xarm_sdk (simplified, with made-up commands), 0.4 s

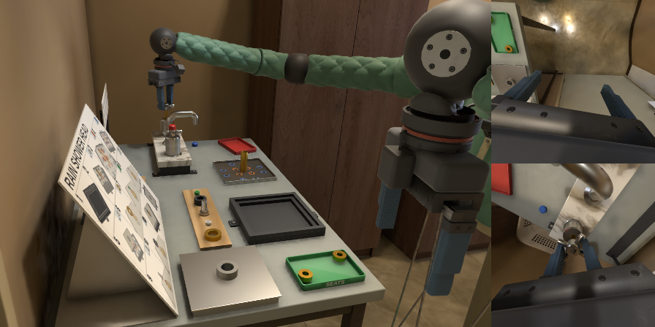R 920 -518 156, 0 0 -100, 58 82 0, 32. L 560 468 253, 0 0 -100, 0 100 0, 110. Base. Camera 784 811 493, -10 -92 -38, -99 9 5
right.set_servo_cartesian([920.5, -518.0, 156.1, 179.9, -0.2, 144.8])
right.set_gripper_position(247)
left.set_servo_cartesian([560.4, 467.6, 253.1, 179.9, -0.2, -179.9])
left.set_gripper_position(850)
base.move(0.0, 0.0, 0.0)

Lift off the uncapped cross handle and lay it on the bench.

right.set_servo_cartesian([958.3, -515.6, 171.7, 179.8, -0.2, 144.8])
right.set_gripper_position(171)
left.set_servo_cartesian([560.0, 468.9, 252.6, 179.9, -0.1, -180.0])
